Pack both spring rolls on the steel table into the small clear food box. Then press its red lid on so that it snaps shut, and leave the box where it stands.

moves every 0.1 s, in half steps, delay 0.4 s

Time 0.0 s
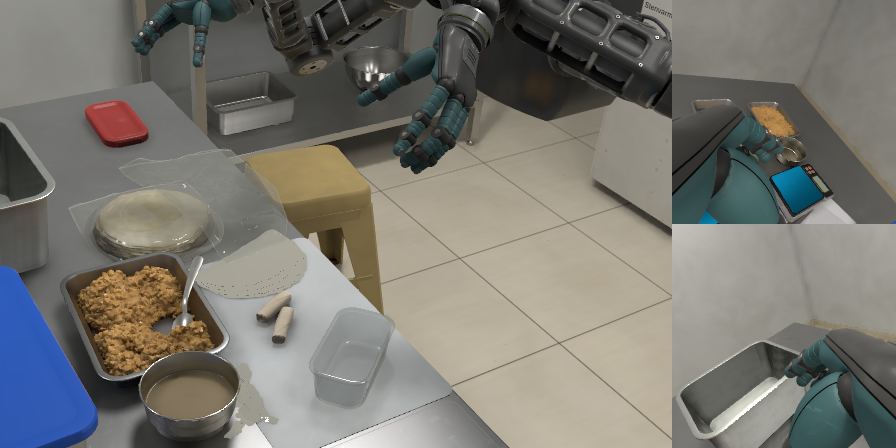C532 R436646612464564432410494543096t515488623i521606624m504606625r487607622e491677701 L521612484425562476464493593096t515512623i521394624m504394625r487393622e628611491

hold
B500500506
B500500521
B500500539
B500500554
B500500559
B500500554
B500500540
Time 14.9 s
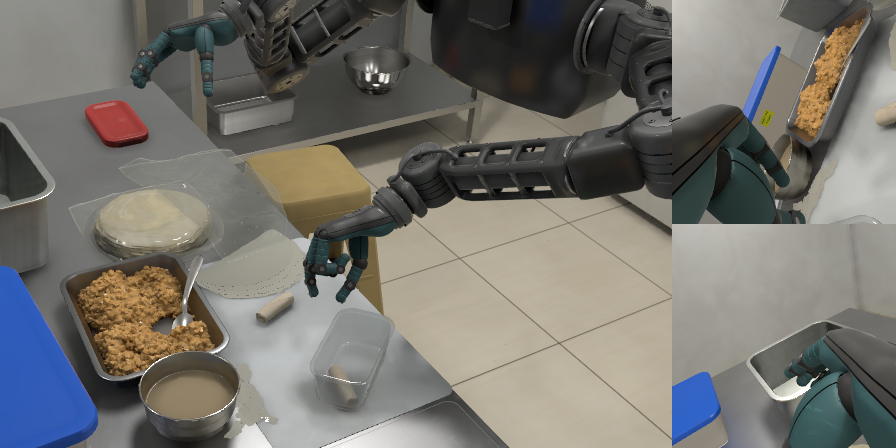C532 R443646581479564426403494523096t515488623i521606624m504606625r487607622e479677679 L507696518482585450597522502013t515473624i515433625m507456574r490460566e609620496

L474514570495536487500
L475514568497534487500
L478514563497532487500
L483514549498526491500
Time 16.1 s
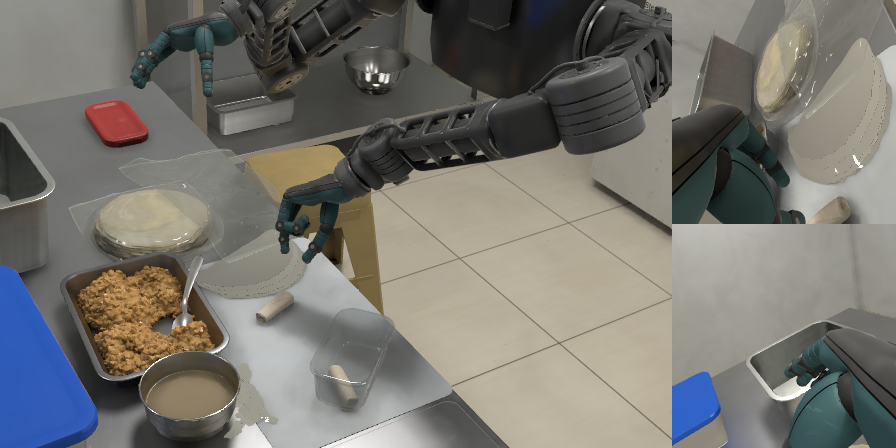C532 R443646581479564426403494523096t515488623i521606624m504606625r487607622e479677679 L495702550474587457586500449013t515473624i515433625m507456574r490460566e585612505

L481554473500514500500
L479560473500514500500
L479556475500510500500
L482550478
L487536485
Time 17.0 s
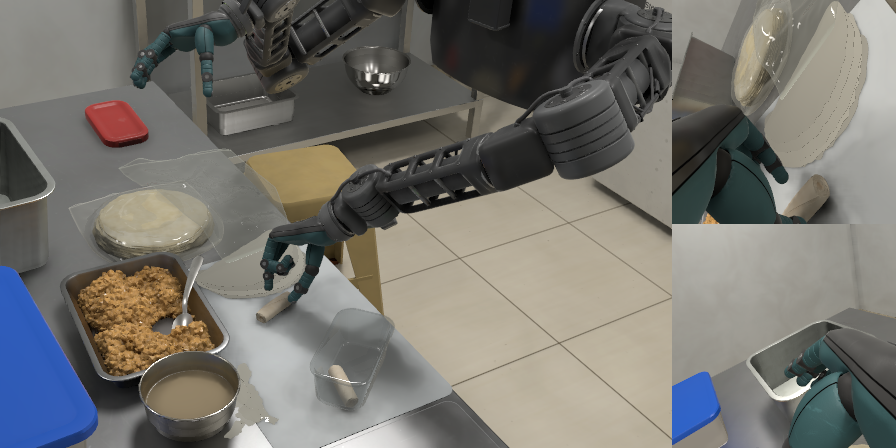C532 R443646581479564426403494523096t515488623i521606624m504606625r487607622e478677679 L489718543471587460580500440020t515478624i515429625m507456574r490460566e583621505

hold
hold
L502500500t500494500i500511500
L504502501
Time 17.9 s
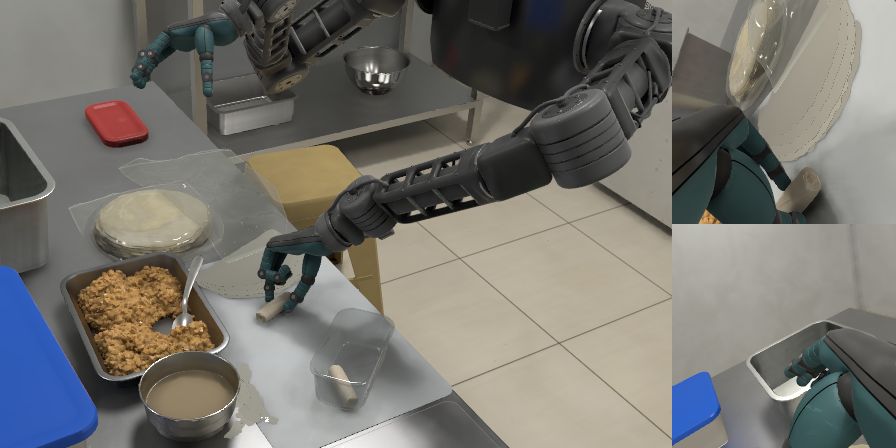C532 R443646581479564426403494523096t515488623i521606624m504606625r487607622e478677679 L489721542470587460580500440010t515472624i515438625m507456574r490460566e583624506

Lm500500497r500499498
Lm500500497r500500497
L500500500t500496499m500500497r500499497
hold
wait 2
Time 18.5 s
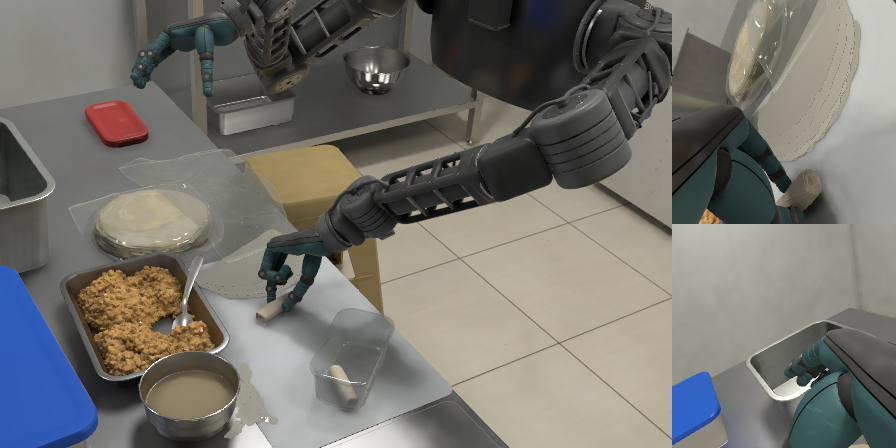C532 R443646581479564426403494523096t515488623i521606624m504606625r487607622e478677679 L489720542470587460580500440006t515469624i516440626m507456572r490459564e583624505

L500480500502498502500i501504499m500500499
Re500500502 L500458500502492502500e507472495
L500438500503482505500e509464496
Re500500500 L500432500505474505500
L505430497508466508500
L510428490508464510500
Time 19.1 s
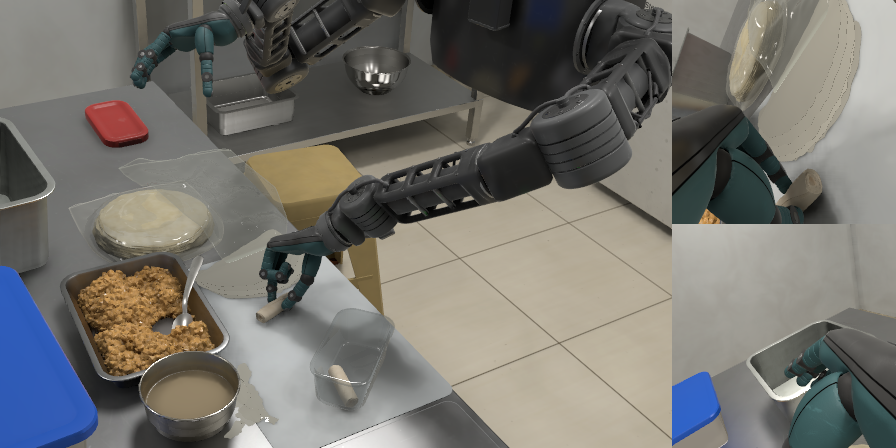C532 R443646581479564426403494523096t515488623i521606624m504606625r487607622e478677679 L489719542470587460581500441006t515469624i516440626m507456570r490459562e583624505

L522446482508462510500
L533456472506462510500
L546472461508462508500
L554484453508462508500e554508479
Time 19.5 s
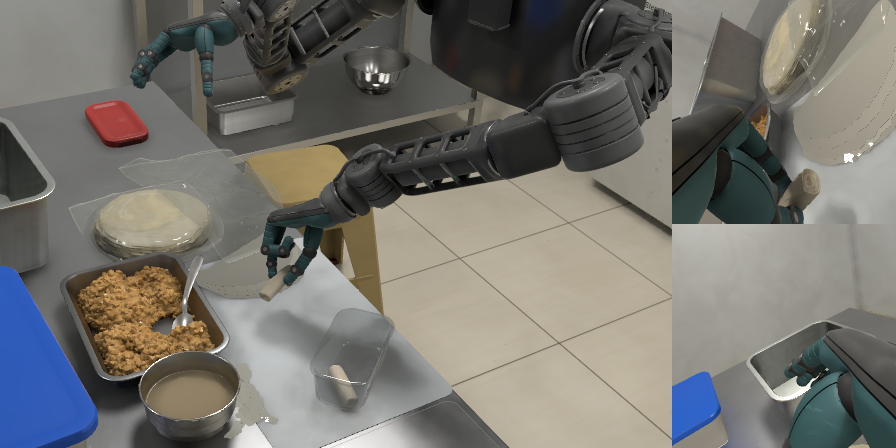C532 R443645581479564426403494523096t515488623i521606624m504606625r487607622e479677679 L489704541474587458591507458006t515469624i516441626m507456569r490459562e587617503

L559492448508462508500e558508480
L561494446506462510500e559510482
L561492446506462510500
L563492446507462508500
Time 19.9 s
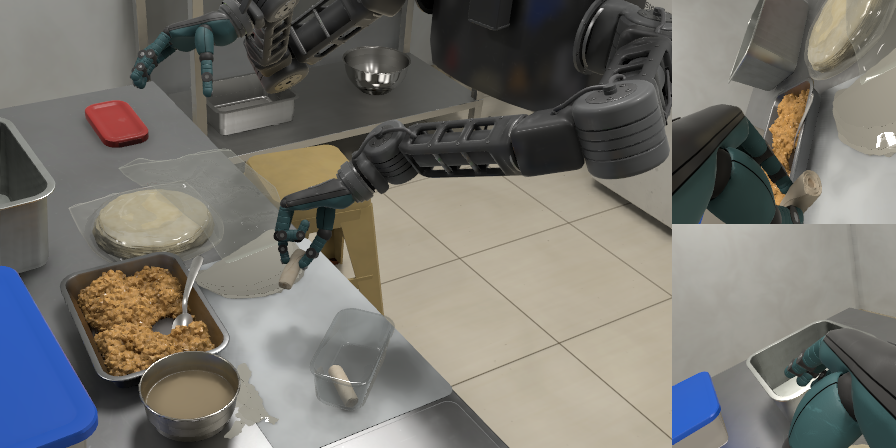C532 R443646581479564426403494523096t515488623i521606624m504606625r487607622e479677679 L497696535480588457598515484005t515469624i516441626m507456569r490459562e597619499

L561492446508462508500i500504499
L558496449508464508500e555508494
L548494458507470508500e544502495
L538494467503476505500i500503499
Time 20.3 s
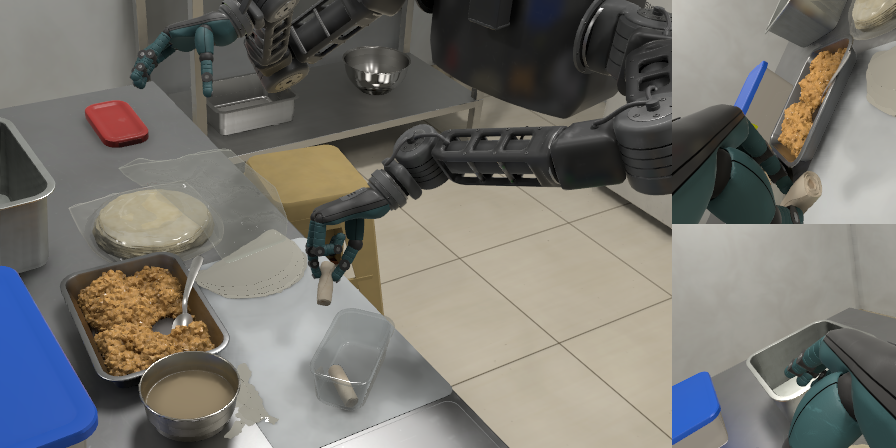C532 R443646581479564426403494523096t515488623i521606624m504606625r487607622e479677679 L510695524485589457597522511005t515469624i516441626m507456569r490459562e610621496

L521498480502486502500m500500501
L508500493t500497500i500502500r500500501
Lt500498500m500500502
Lr500501501
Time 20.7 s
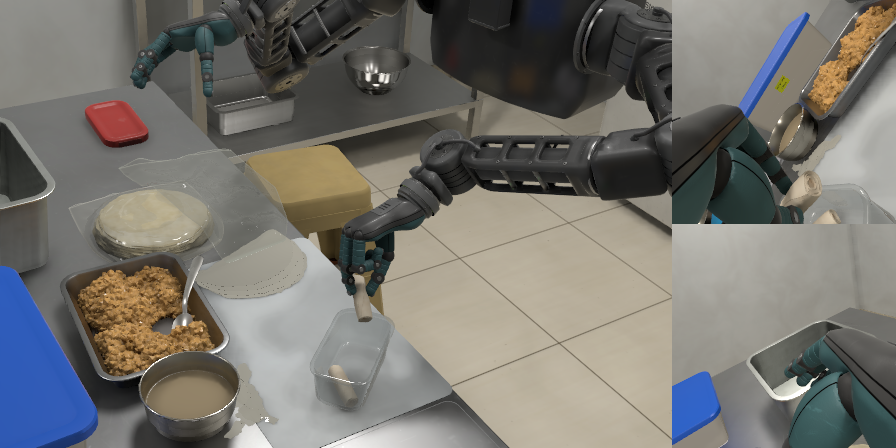C532 R443646581479564426403494523096t515488623i521606624m504606625r487607622e479677679 L520694516490591459591525532005t515469624i516441626m507456569r490459562e618622495

Lt500497500r500501501
Li500504499m500500501
L495504493r500500501
L486512479i501504499
L479528467t500496499r500500501
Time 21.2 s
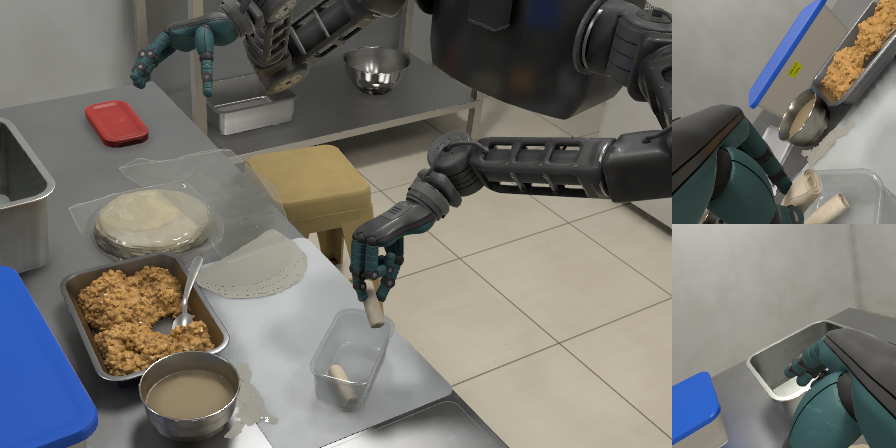C532 R443646581479564426403494523096t515488623i521606624m504606625r487607622e478677679 L523693513491591459589526538006t515469625i515440626m507456571r490460563e621623495

L477550466m500500501
L483566474e481526502
L490572488e479532503
L497566495e481528504
L500556500
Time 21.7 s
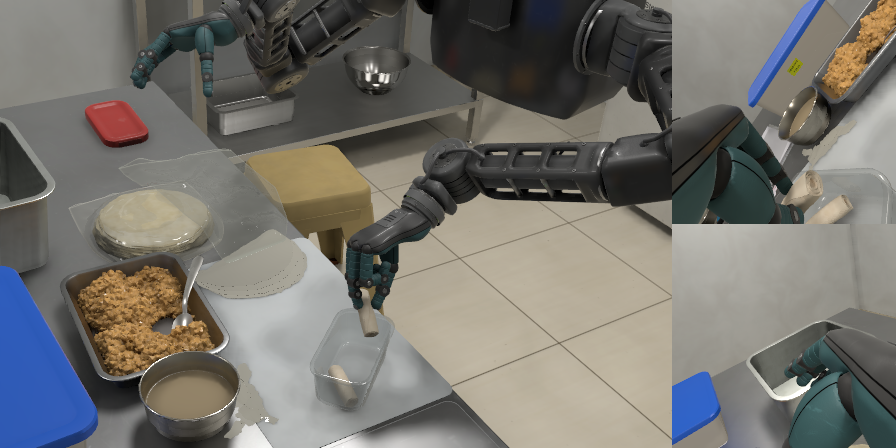C532 R443646581479564426403494523096t515488623i521606624m504606625r487607622e478677679 L520697509491591459589526538005t515469625i516441626m507456572r490460564e619625495

L500540500
L500532500
L500524502
hold
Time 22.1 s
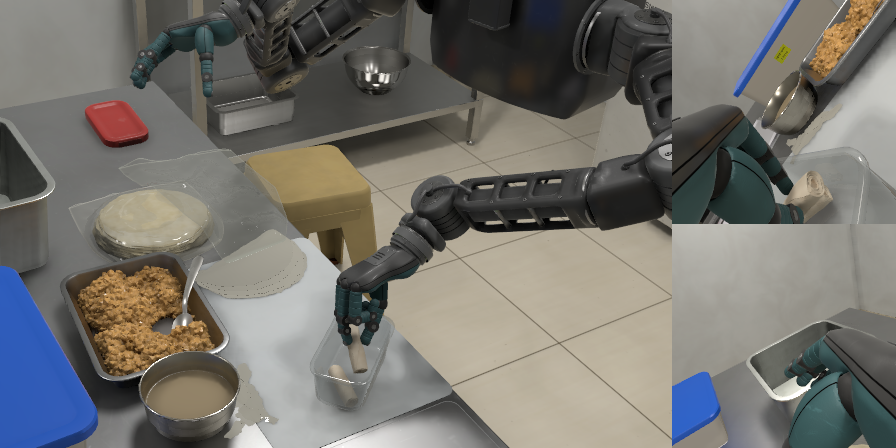C532 R443646581479564426403494523096t515488623i521606624m504606625r487607622e479677679 L519711506491591459589526538005t515468625i516441626m507456573r490460564e615631496

L500504500
hold
hold
hold
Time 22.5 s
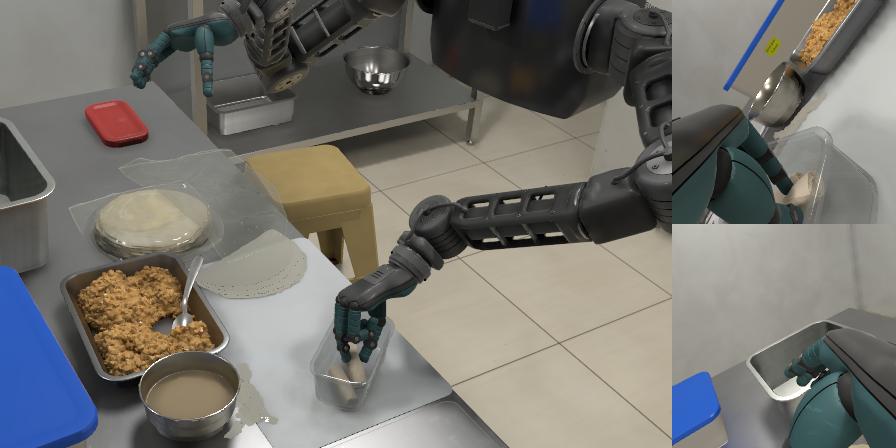C532 R443646581479564426403494523096t515488623i521606624m504606625r487607622e479677679 L519717506491591459589526538005t515468625i516441626m507456573r490460564e614634496

Lt501498499i500501499r500500501
Lt500502499i499497499m499500501
Lt500504499i499493499m499500502r500500501
Lt500504500i499493500r500500501
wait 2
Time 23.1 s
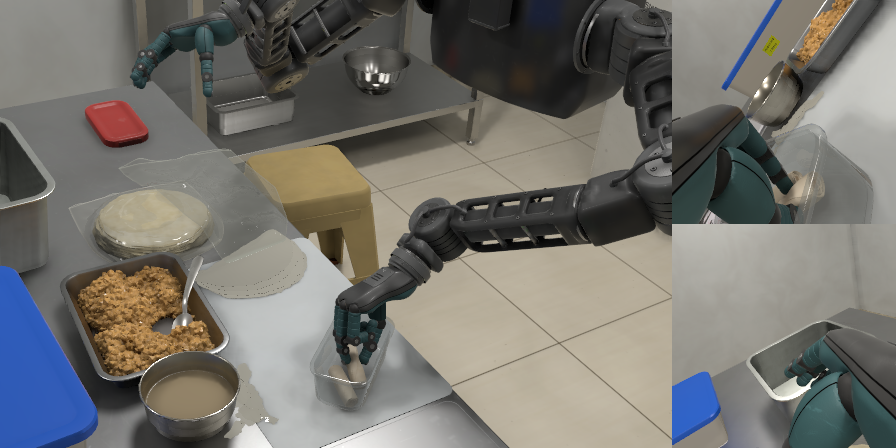C532 R443646581479564426403494523096t515488623i521606624m504606625r487607622e479677679 L519717506491591459589526538006t515469625i516440626m507456573r490460565e614634496

Li500499500
hold
hold
hold
L500474500
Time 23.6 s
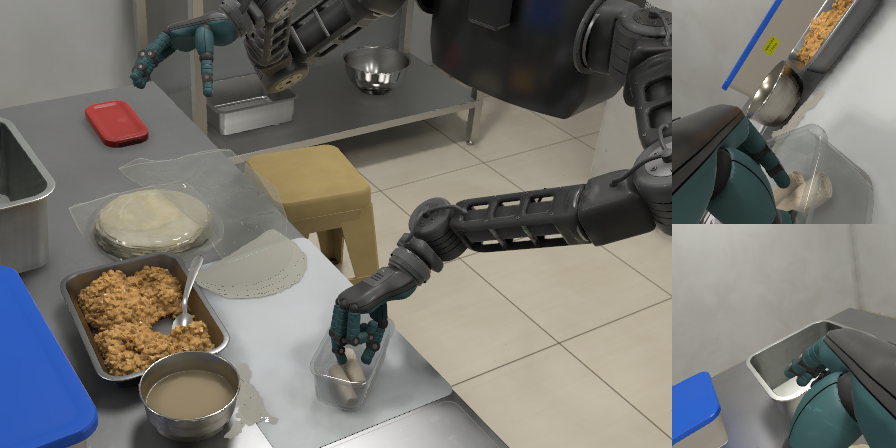C532 R443646581479564426403494523096t515488623i521606624m504606625r487607622e479677679 L519717506491591459589526538013t515473625i515434626m506456575r490460566e614634496

L500444500e512466494
L502412498e522450493
L513402495500504500500e540448495
L545416481502514502500e595454497
L579444468502524502500
L605472460501532504500
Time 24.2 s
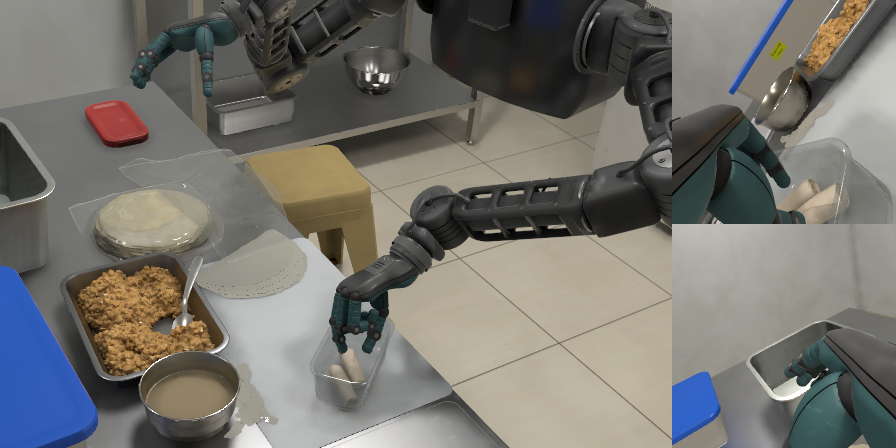C532 R443646581479564426403494523096t515488623i521606624m504606625r487607622e479677679 L519708506491591459589526538013t515473625i515434626m506456575r490460566e616628496

L612484459501536506500
L613494460503536507500
L609494461503534505500
L585496468501526504500
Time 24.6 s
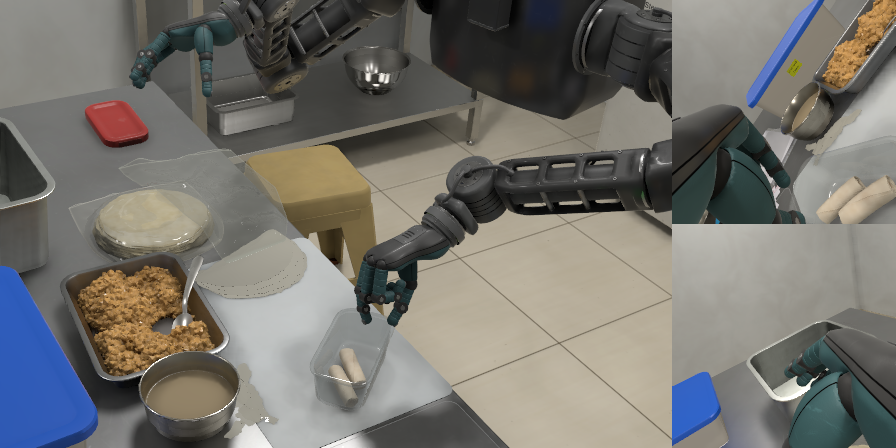C532 R443646581479564426403494523096t515488623i521606624m504606625r487607622e478678679 L532694501484591461593527525013t515473625i515433626m506456575r490460566e642622497

L556496478501518504500
L538498484502514502500
L536498485502512502500
L538498484500512502500
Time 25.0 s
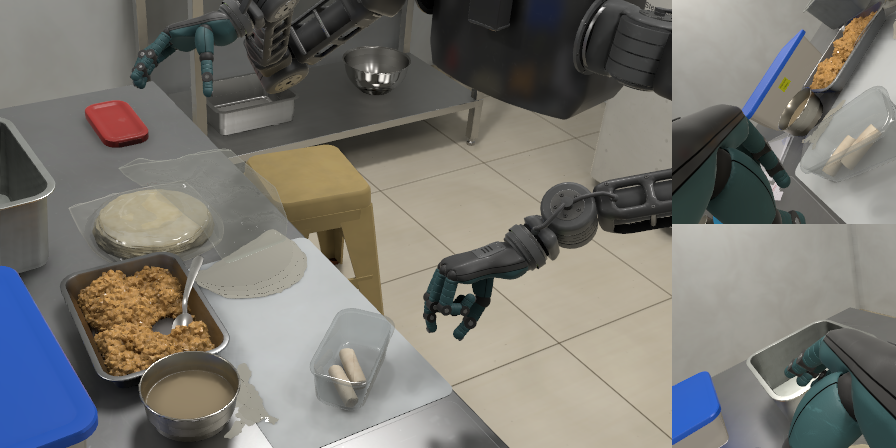C532 R443646581479564426403494523096t515488623i521606624m504606625r487607622e478678679 L551693495473591467595530505013t515473625i515433626m506456575r490460566e669624509

Re500498500 L538498486500512502500e522482521
L533498489500512502500
L529498488500510500500
L527498488500510502500
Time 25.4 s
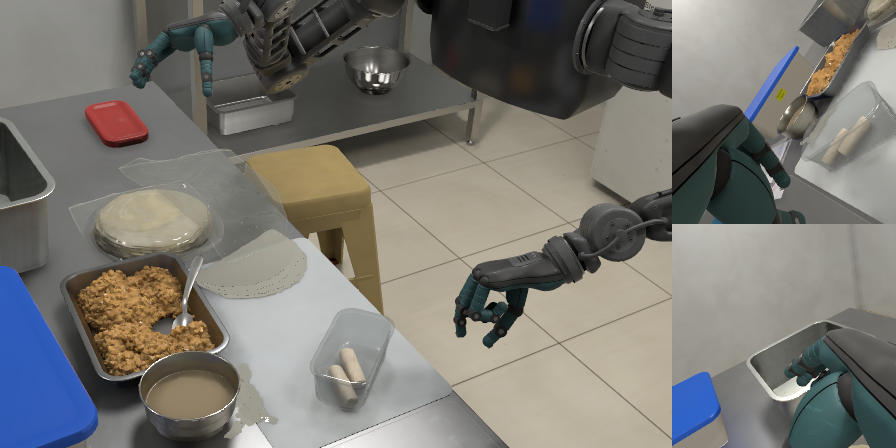C532 R443646581479564426403494523096t515488623i521606624m504606625r487607622e478677679 L560693491467590471594533496013t515473625i515433626m506456575r490460566e681626520

L525498489500510502500
L515498495
hold
hold
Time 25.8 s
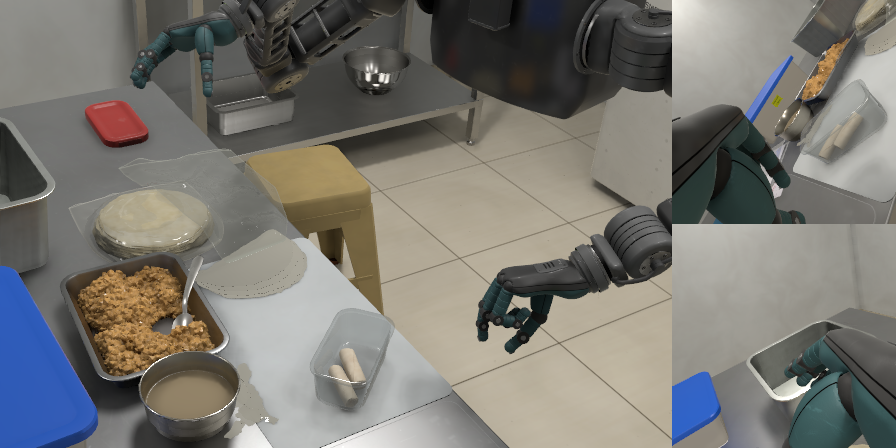C532 R443646581479564426403494523096t515488623i521606624m504606625r487607622e478677679 L567692489465590473594534489013t515473625i515433626m506456575r490460566e685623524

hold
hold
hold
Rt500496499i500505498m500502499r500501500
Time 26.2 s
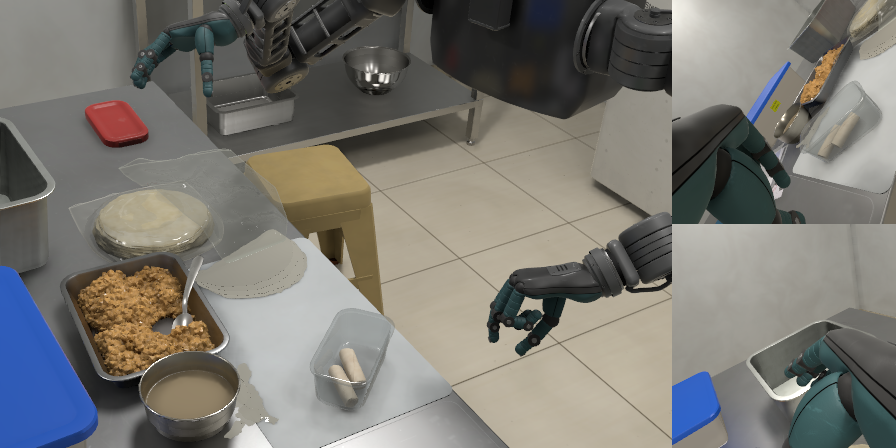C532 R443646581479564426403494523096t515488623i521606624m504606625r487607622e478677679 L569692488463589474593534487013t515473625i515433626m506456575r490460566e686624526

Rt500488495i500514493m500509495r500506497
Rt499482489i500522486m500517489r500512493
Rt499481486i500519486m500518487r500519486
Rt500487489m500511491r500514489
Rt499493494i500507492m500509493
Rt498497497i500502496m500505496r500506495
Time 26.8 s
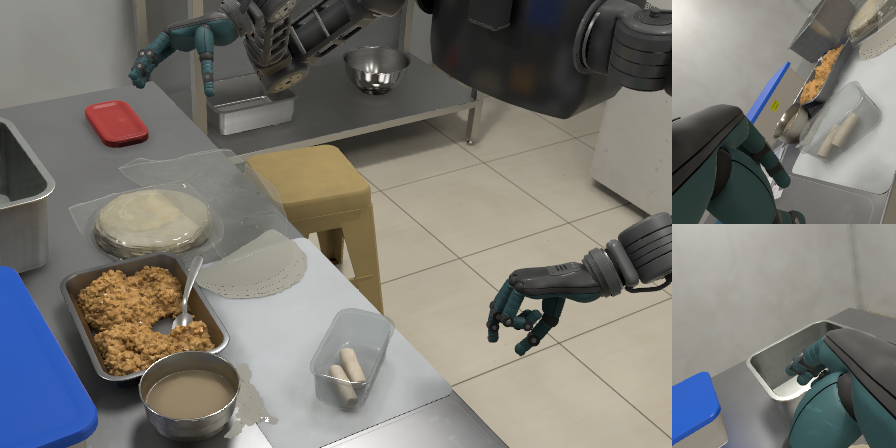C532 R443646581479564426403494523096t515481620i521613621m504612622r487610620e478677679 L569692488464589474593534487013t515473625i515433626m506456575r490460566e686624525

hold
Rt499500499
R500502498502498500500t502500500
R501506494505494503500t503500500
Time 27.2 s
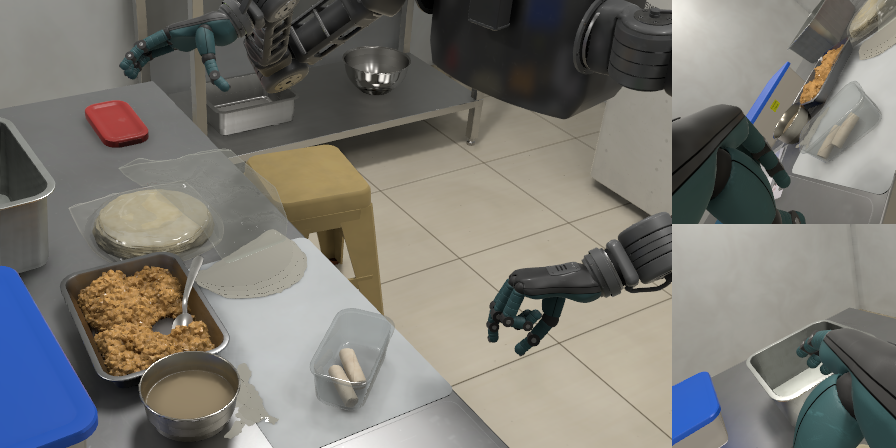C532 R443646581479564426403494523096t514465608i521629609m504627611r487626608e478677679 L569692488464589474593534487013t515473625i515433626m506456575r490460566e686624525

R501512488513488507500t502500499e487484511
R500520482520482511500e480474518
R500528480526476514500e476464525 L500500500
R498540481531472515500e474458533
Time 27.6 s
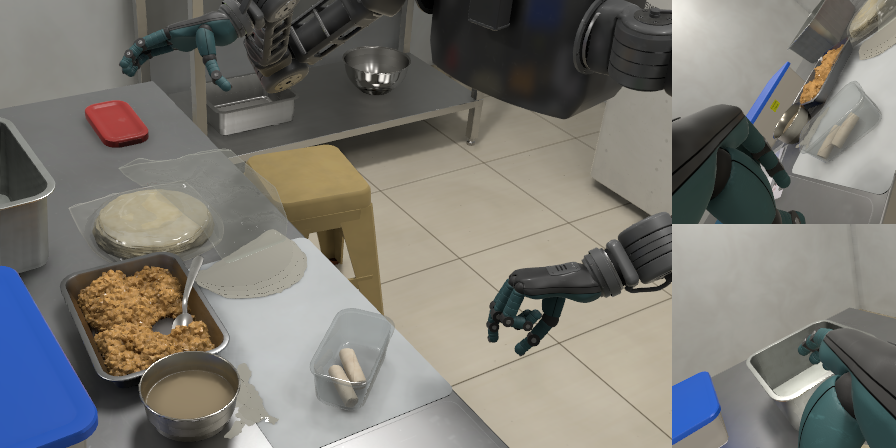C532 R443646581479564426403494523096t513464607i521629607m504630608r487630605e478677679 L569692488464589474593534487013t515473625i515433626m506456575r490460566e686624525

R495550487535468516500e473450539
R487562495541466517500e474442545
R477572509544464516500e477432550
R468580526546466514500e479424557
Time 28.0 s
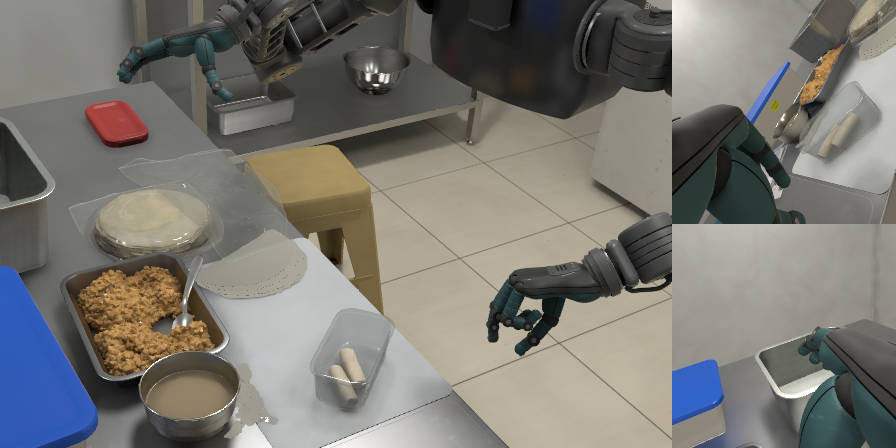C532 R443650578482572433402485510096t515464606i521630607m504630608r487630605e475673682 L569692488464589474593534487013t515473625i515433626m506456575r490460566e686624526

R457586546548466513500e485420560
R446586566549470511500e492416564
R437586588548474507500e500414564
R430580611544478504500e509410568
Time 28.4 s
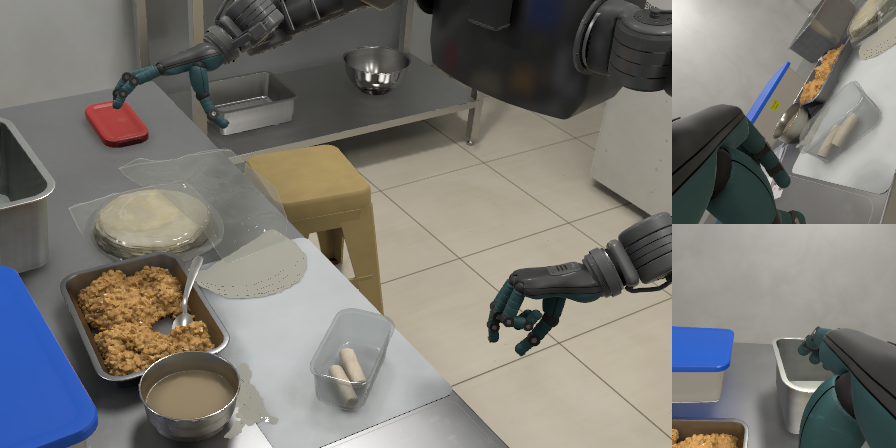C532 R440664578487588454406474478096t515464606i521630607m504630608r487630605e469657694 L569692488464589474593534487013t515473625i515433626m506456575r490460566e686624526

R423572632541482501500e520416568
R421560650534488502500e529414570
R425548664531492501500
R431536671527498500500
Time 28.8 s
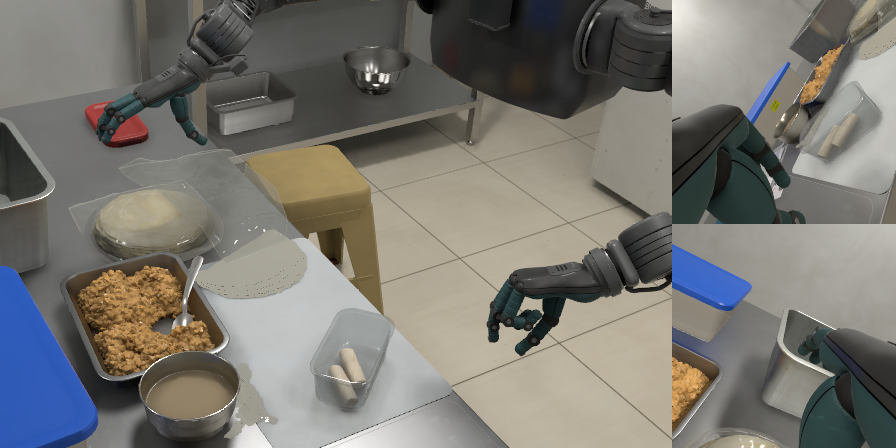C532 R429682593487598484415480451096t515464606i521630607m504630608r487630605e468640706 L569692488464589474593534487013t515473625i515433626m506456575r490460566e686624526

R438526675523500499500e547434556
R448516671518504500500e548446550
R459508665514506501500e552452544
R470502653510508502500e552456540
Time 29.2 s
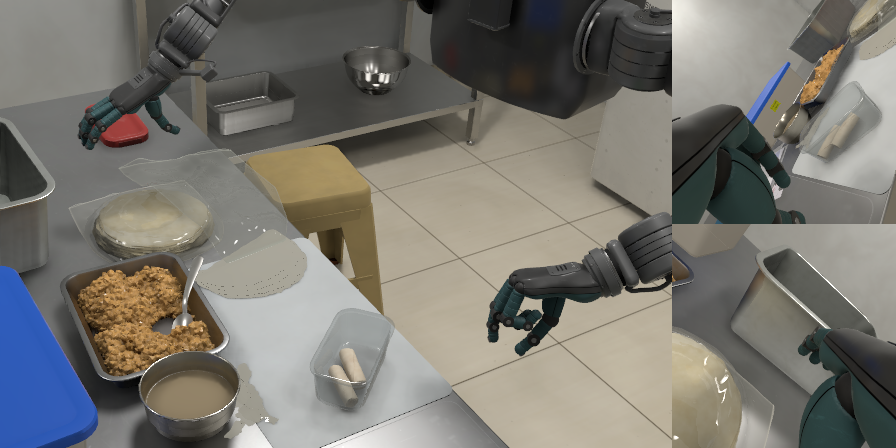C532 R415693620486599504419491441096t515464606i521630607m504630608r487630605e473627717 L569692488463589474593534487013t515473625i515433626m506456575r490460566e686624526

R480500637510506502500e548466533
R484496617507506504500e539476525
R492496592505506503500e533480520
R495496569e524488513
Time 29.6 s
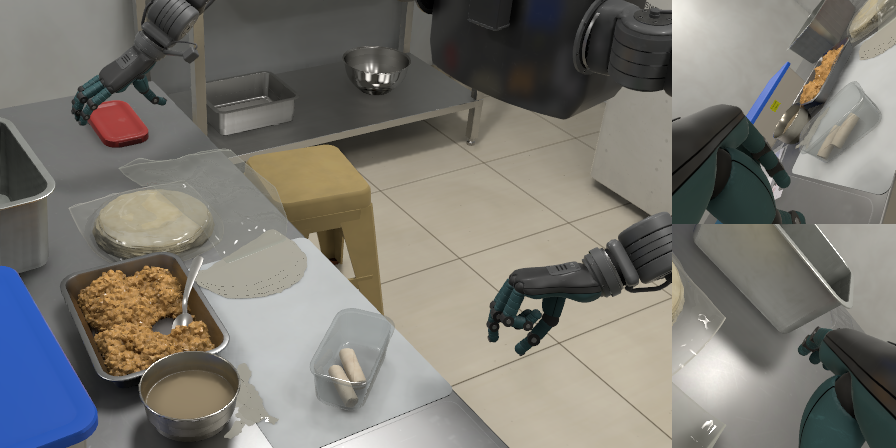C532 R403697660486597518418499443096t515464606i521630607m504630608r487630605e486613729 L569692488463589474593534487013t515473625i515433626m506456575r490460566e686624526

R497498540502504500500
R498498518
hold
hold
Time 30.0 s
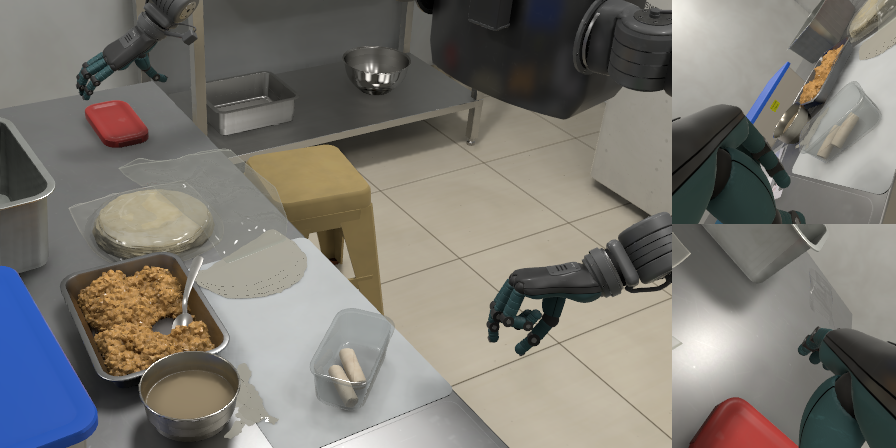C532 R400696681485596523416500446096t515464606i521630607m504630608r487630605e492610733 L569692488464589474593534487013t515473625i515433626m506456575r490460566e686624526

hold
R491520502t500503503i500497503m500496503r500497503
R482538506t500510509i500488510m500488510r500488510
R474556508t500511510m500488510r500488510
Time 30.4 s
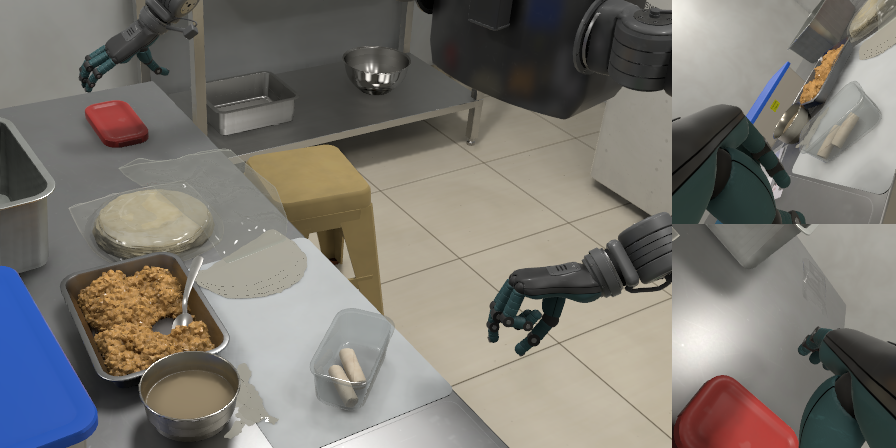C532 R400696686485596524415500447096t515464606i521630607m504630608r487630605e494609734 L569692488464589474593534487013t515473625i515433626m506456575r490460566e686624526

R469562510t500509508i500488509m500488509r500488509
R475566511t500507505i500494504m500494504r500494504
R481560512t500505503i500496503
R487550513500498502500t500499500i500498501m500499500
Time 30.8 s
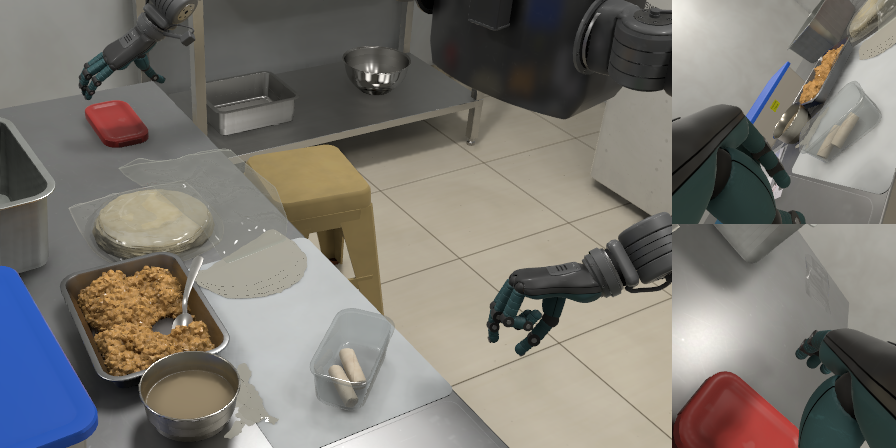C532 R398701687486596524415500447096t515470611i521623613m504623615r487623611e492610733 L569692488464589474593534487013t515473625i515433626m506456575r490460566e686624526

R492542510t500498498i500495502m500497501
R496532509i500499500m500499500
R497524505t500503501
R497512503t500506503i500499501m500499500
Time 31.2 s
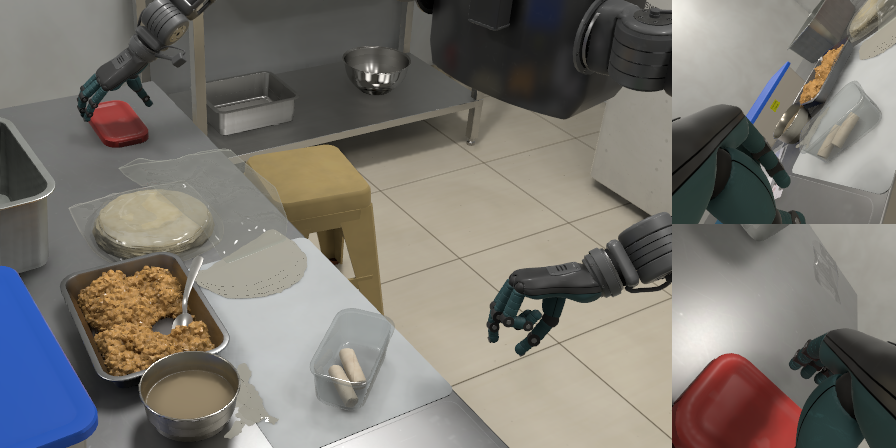C532 R392715689485596524415500447096t515478618i521614620m504615621r487615617e484617728 L569692488464589474593534487013t515473625i515433626m506456575r490460566e686624526

Rt500501501i500501500m500501500
R500500502t500501500i500499500m500500501
Ri500502499m500501500
hold
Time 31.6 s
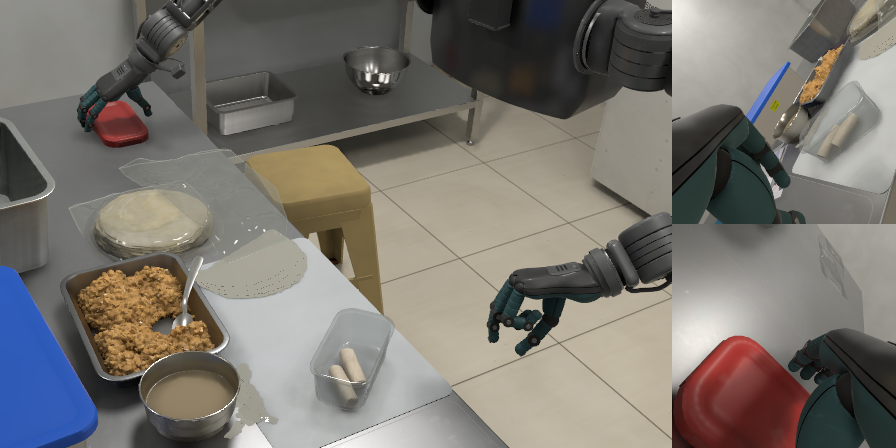C532 R392720691485596524416500446096t515478618i521613620m504614621r487615617e483619727 L569692488464589474593534487013t515473625i515433626m506456575r490460566e686624526

Rt500504503i500497502m500495503r500495503
Rt500503502i500495503
Rt500505503i500495503m500495503r500495503
Rt500505503i500495503m500494502r500495502
Ri500495502m500494501r500495502
Rt500506502i500495502r500495501
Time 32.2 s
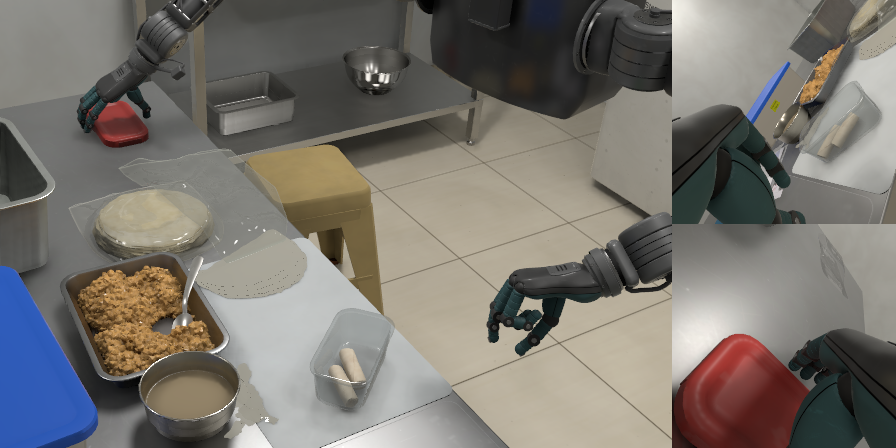C532 R392720691485596524416500446096t515482620i521612621m504612623r487613618e483619727 L569692488464589474593534487013t515473625i515433626m506456575r490460566e686624526

Rt500508502m500495500r500496501
Rt501500500i500502499m500495500r500495500
Rt500497499m500495500r500495500
Rt501500500i500498500m500499500r500495500
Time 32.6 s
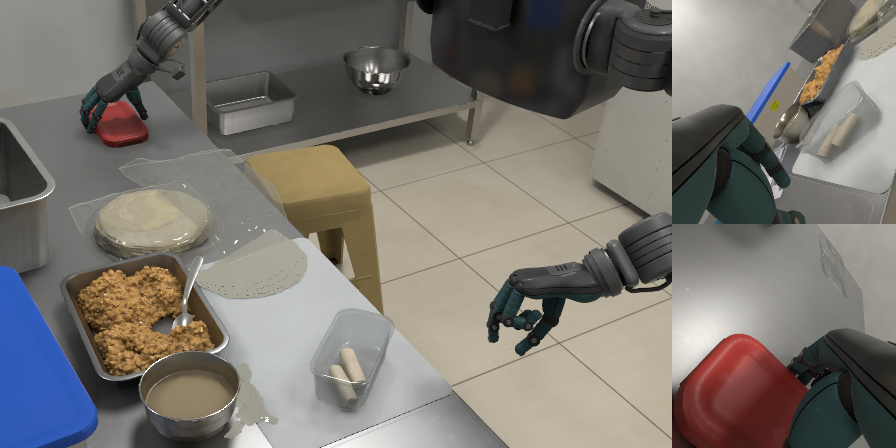C532 R392720691485596524416500446096t515487623i521605624m504604625r488606621e483619727 L569692488464589474593534487013t515473625i515433626m506456575r490460566e686624526

Rt500509502i500497501
Rt500511503m500499501
Rt499509502i501500500
Rt499507502m500499500
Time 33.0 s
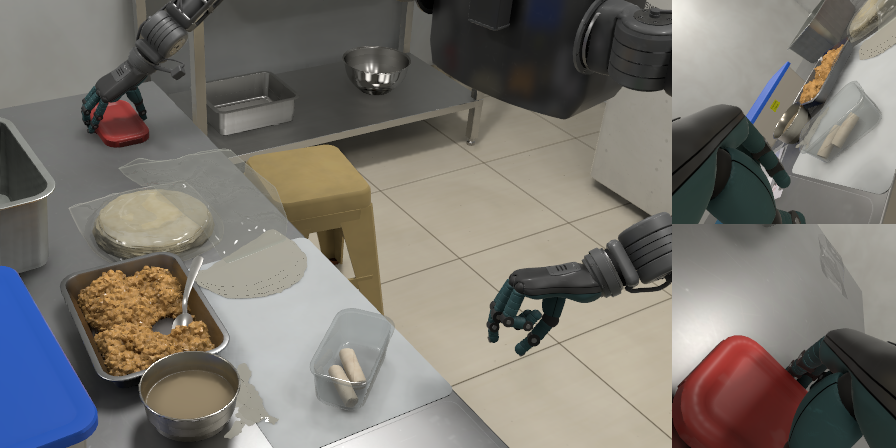C532 R392720691485596524416500446096t515487623i521605624m504600625r488601622e483619727 L569692488464589474593534487013t515473625i515433626m506456575r490460566e686624526

hold
Rt500508502i500499501
hold
R500498498t500513503i500494501m500494500
R503476495500496500500t499513503i500492501m500492500r500497501
R507450489498492502500t499514503m500491500
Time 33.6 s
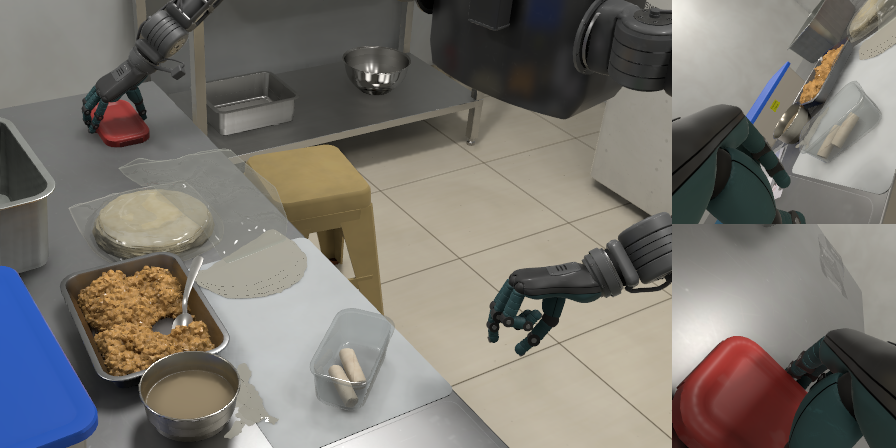C532 R392720691485596524416500446096t515488623i521604625m504600625r488599622e483619727 L569692488464589474593534487013t515473625i515433626m506456575r490460566e686624526

R515422481497484503500t499516503
R523408468497474505500t499518504i500495502
R538410449495468505500i500494502r500498500e542456524
R550426431492464507500e540466521
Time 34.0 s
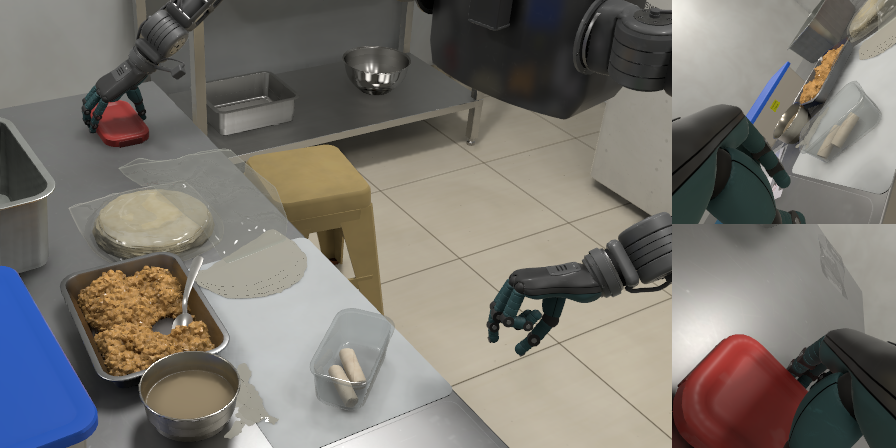C532 R392718690484596524416500446095t515490624i521601625m504600625r488600622e483618728 L569692488464589474593534487013t515473625i515433626m506456575r490460566e686624526

R560450415492464507500
R566472408494466507500
R569486403495468505500
R569492403495468505500
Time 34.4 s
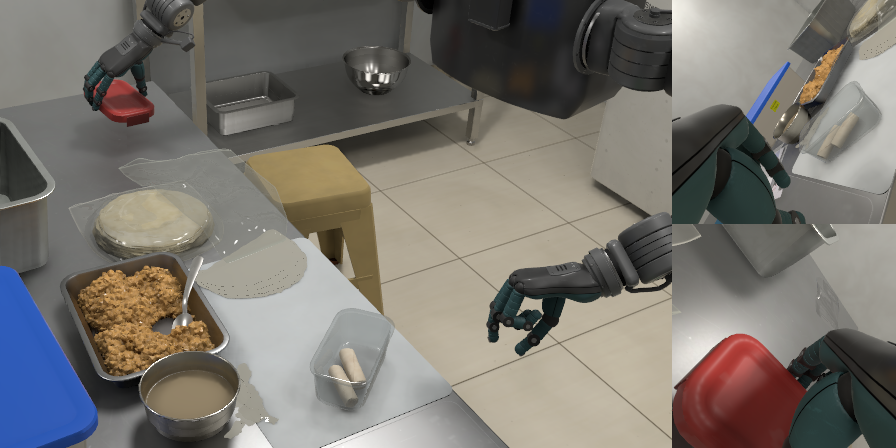C532 R398700682477596517428495431096t515490624i521601625m504600625r487600622e492608733 L569692488464589474593534487013t515473625i515433626m506456575r490460566e686624526

R569494403494468507500
R569496403494468507500
R569494403493468505500
R567494402495468505500
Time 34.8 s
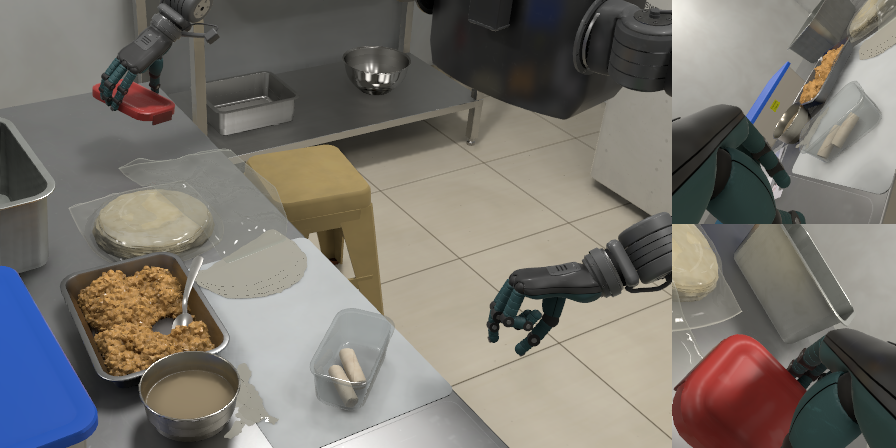C532 R410694663469595507446489416096t515490624i521601625m504600625r487600622e495606734 L569692488464589474593534487013t515473625i515433626m506456575r490460566e686624526

R566494404495468505500
R569496403495468505500
R566496404495468505500e467532480
R566496404495468503500e462536475
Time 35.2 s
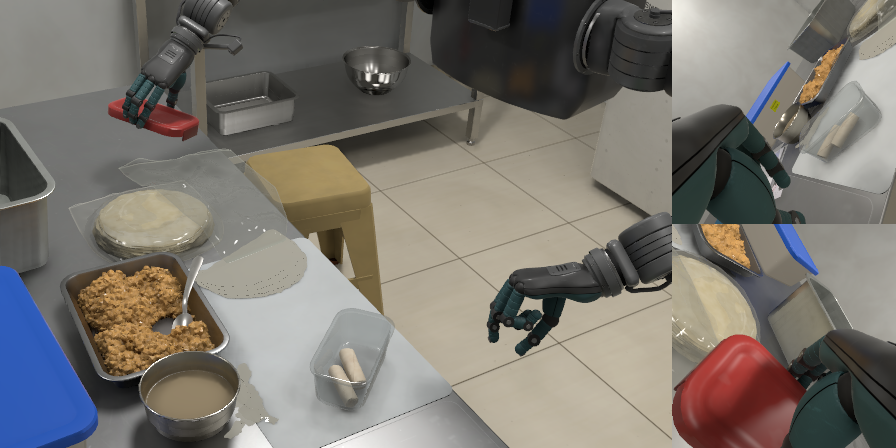C532 R423693646465594498464484408096t515490624i521601625m504600625r487600622e493608734 L569692488464589474593534487013t515473625i515433626m506456575r490460566e686624526

R566496404497468503500e459536472
R566496404498466502500
R566496404498466502500
R564498404498466502500
